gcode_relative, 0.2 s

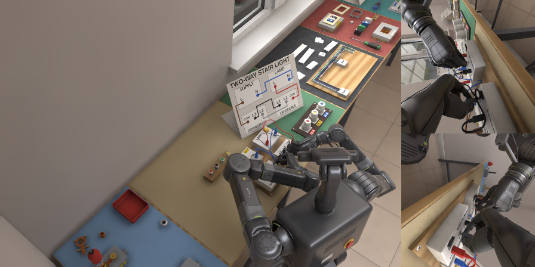R 419 -237 64, 78 29 -55, -38 92 -5, 0, tips 16 36 124, 17 57 125, 7 45 62, -11 43 56, -22 42 51. L 377 -116 73, 69 47 -55, -60 79 -8, 0, tips 14 -37 124, 16 -59 125, 7 -45 63, -10 -43 56, -22 -42 51. Base. Camera -217 588 1379, 55 -30 -78, -51 -86 -3

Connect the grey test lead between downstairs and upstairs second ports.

T1 G91 G1 X0.0 Y0.0 Z0.0 A0.0 B0.0 C0.0 S0.0
T2 G91 G1 X-1.1 Y0.4 Z-4.3 A-0.2 B-1.0 C0.0 S0.2
